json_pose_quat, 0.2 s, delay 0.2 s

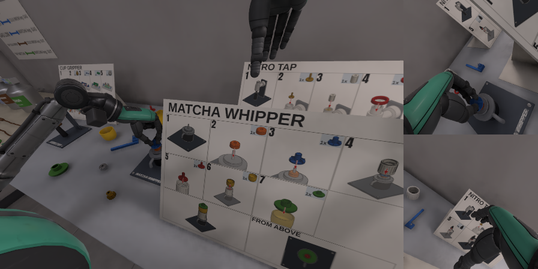R 513 45 1131, 0 0 -100, 100 0 0, 96, tips 15 -12 123, 21 106 124, 4 106 125, -13 107 122, -28 104 102. L 427 319 923, 2 -2 -100, -87 49 -3, 4, tips 15 -34 124, 24 -53 125, 6 -53 125, -10 -42 56, -22 -42 51. Base. Head 22 27. Camera 192 34 1203, 69 33 -64, 36 -93 -9
{"right": {"position": [0.513, 0.045, 1.131], "rotation": [0.000, -0.707, -0.707, 0.000], "gripper": 0.096, "thumb": [0.015, -0.012, 0.123], "index": [0.021, 0.106, 0.124], "middle": [0.004, 0.106, 0.125], "ring": [-0.013, 0.107, 0.122], "little": [-0.028, 0.104, 0.102]}, "left": {"position": [0.427, 0.319, 0.923], "rotation": [0.002, -0.504, 0.864, -0.015], "gripper": 0.004, "thumb": [0.015, -0.034, 0.124], "index": [0.024, -0.053, 0.125], "middle": [0.006, -0.053, 0.125], "ring": [-0.010, -0.042, 0.056], "little": [-0.022, -0.042, 0.051]}, "base": [0.000, 0.000, 0.000], "head": [0.383, 0.470]}

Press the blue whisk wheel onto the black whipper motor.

{"left": {"position": [0.427, 0.319, 0.911], "gripper": 0.000, "thumb": [0.017, -0.053, 0.117], "index": [0.021, -0.042, 0.120], "middle": [0.005, -0.042, 0.119], "ring": [-0.010, -0.042, 0.057]}}
